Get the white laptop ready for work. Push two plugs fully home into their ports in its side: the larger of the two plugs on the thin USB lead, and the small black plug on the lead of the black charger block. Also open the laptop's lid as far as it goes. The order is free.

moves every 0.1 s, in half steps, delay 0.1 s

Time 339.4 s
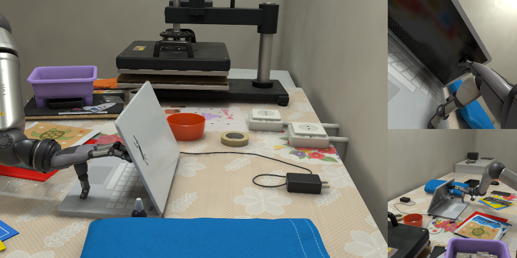C521 R466593426568573492572431492081t514468587i518610590m503610591r489611588e392530478

hold
hold
R500502500t499493496i500495504m500496504r500496504
R503502497497498497500t499507508i500487510m500488510r500488509
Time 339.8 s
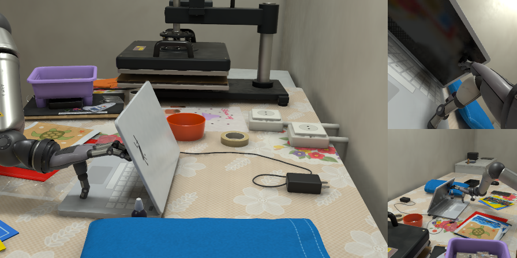C521 R466593426569572492571430492081t514468588i518610590m503610591r489611588e392530478

R504504496496496499500t499511510i500487509r500488509
R505506491496494499500t499511509i500486509m500488508r500487508
R508510488494492500500t499509506i500487507m500487507r500488507
R509512484493492499500t499507504i500488505m500487504r500488505
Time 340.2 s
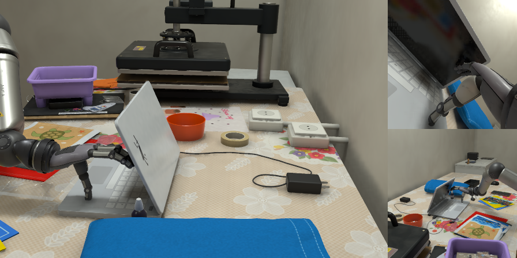C521 R466593426569572493572430495081t514476596i518595601m503597602r489597598e392530477

R511516483491490497500t499508504i500487503m500488503r500489503
R512518481491490497500t498509505i500491501m500490501r500490501
R512520481491490497500t498510505i500488500m500487500r500488500
R514522480491490497500t497508503i500488500m500488500r500488500
